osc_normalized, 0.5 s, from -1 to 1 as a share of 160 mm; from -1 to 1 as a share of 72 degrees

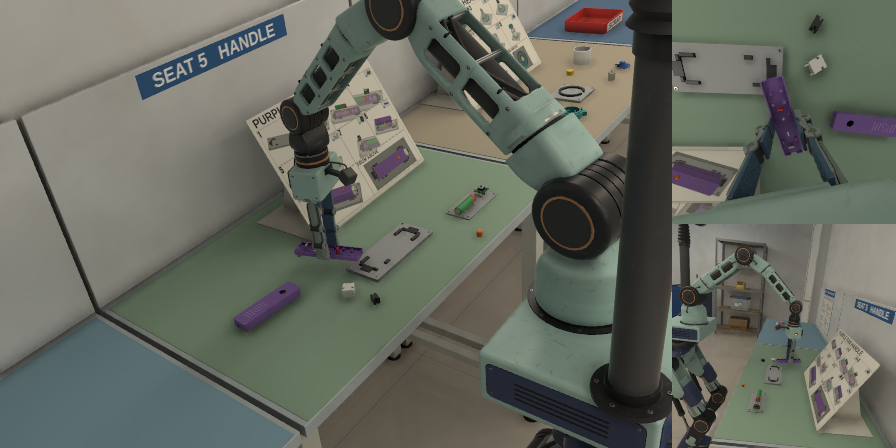R 580 -73 61, 0 1 -100, -29 96 1, 35. Base. Camera -246 725 785, 60 -61 -51, -76 -63 -14

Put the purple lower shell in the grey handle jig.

[-0.262, -0.344, 0.002, 0.001, -0.006, 0.608, 0.64, 0.000, 0.000, 0.000]
